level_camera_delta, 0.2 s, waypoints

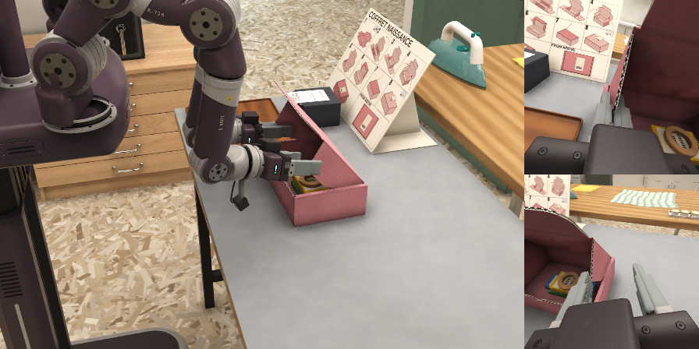R 76 647 1116, 81 31 49, 56 -16 -81, 58. L 48 716 1402, 96 12 27, 27 -3 -96, 6. Base. Camera 1632, -1 52 86, 100 2 0

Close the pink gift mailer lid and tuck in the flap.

R508466498484477506500 L500500500500500500494 B500500500
